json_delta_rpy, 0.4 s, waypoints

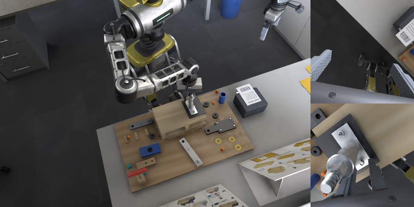R 379 -89 138, 8 -8 -99, -65 -76 1, 24. L 431 363 310, 1 0 -100, 17 -99 0, 110. Base. Camera 833 -533 1109, -47 27 -84, 62 78 -10

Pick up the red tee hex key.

{"right": {"position": {"x": 0.4, "y": 0.0, "z": 93.0}}, "left": {"position": {"x": 0.0, "y": 0.1, "z": 0.1}}}
